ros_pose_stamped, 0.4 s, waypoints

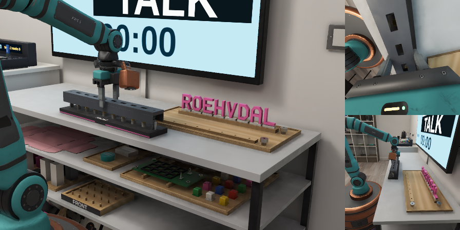R 405 223 74, 0 0 -100, 89 45 0, 54. Base. Camera 14 -1197 416, 40 88 -25, 91 -41 3
pose: {position: {x: 0.4049, y: 0.2230, z: 0.0743}, orientation: {x: 0.526, y: 0.850, z: -0.001, w: 0.000}}
gripper: {position: 0.0538}
base: {forward: 0.0000, left: 0.0000, turn_left: 0.000}

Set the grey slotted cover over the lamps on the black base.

pose: {position: {x: 0.4047, y: 0.2227, z: 0.0560}, orientation: {x: 0.525, y: 0.851, z: -0.001, w: 0.000}}
gripper: {position: 0.0437}
base: {forward: 0.0000, left: 0.0001, turn_left: 0.000}
